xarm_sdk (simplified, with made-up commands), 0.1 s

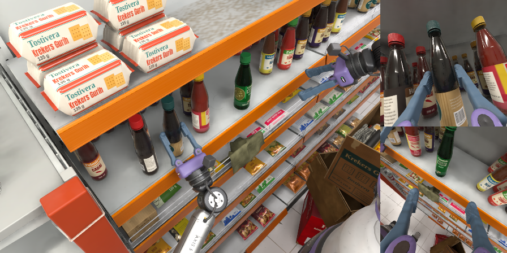R 418 -214 1427, 70 31 -64, 40 -92 0, 100. L 572 176 1396, 83 -11 55, -13 -99 0, 45. Camera 138 440 1952, 55 -41 -73, -66 -75 -7
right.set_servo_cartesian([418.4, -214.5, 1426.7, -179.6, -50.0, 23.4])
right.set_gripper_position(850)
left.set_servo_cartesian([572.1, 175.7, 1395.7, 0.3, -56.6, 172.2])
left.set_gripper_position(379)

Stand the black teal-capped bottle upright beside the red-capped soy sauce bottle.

right.set_servo_cartesian([419.1, -214.2, 1426.7, -179.6, -50.0, 23.4])
left.set_servo_cartesian([571.9, 174.8, 1389.8, -0.5, -57.1, 172.7])
left.set_gripper_position(618)
